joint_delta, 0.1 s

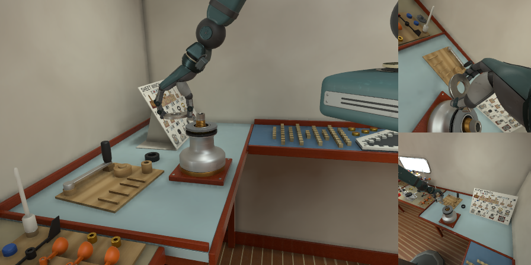R joints -41 33 114 -2 -8, 466 370 232, 4 -7 -100, 68 74 -3, 64, tips 15 7 124, 22 87 126, 4 86 125. Torso joints 769. Base. Camera -232 660 408, 85 -44 -30, -47 -88 -4

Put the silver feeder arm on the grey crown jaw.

R557456528512497486t502531495i499480498m500487498 B500500500
